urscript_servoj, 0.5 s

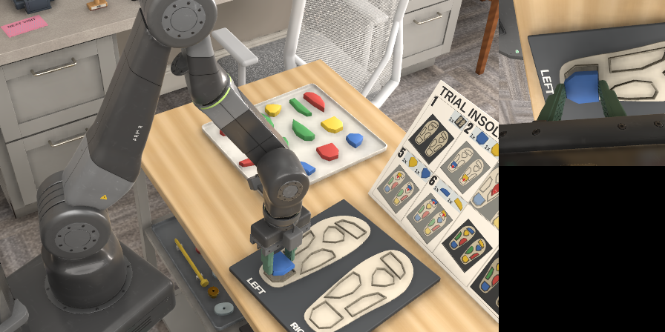R joints 32 35 112 0 33 -111, 331 -250 53, 0 0 -100, 98 -19 0, 45. Torso joints 466. Base. Camera -363 -772 1102, 56 48 -68, 66 -75 1
servoj([0.5632, 0.6152, 1.9496, -0.0084, 0.5768, -1.9387])
rq_move(151)
set_torso([0.466])
set_base([0.000, 0.000, 0.0000])

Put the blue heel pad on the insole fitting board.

servoj([0.5602, 0.6527, 1.9555, -0.0084, 0.5326, -1.9353])
rq_move(173)
set_base([0.000, 0.000, -0.0003])
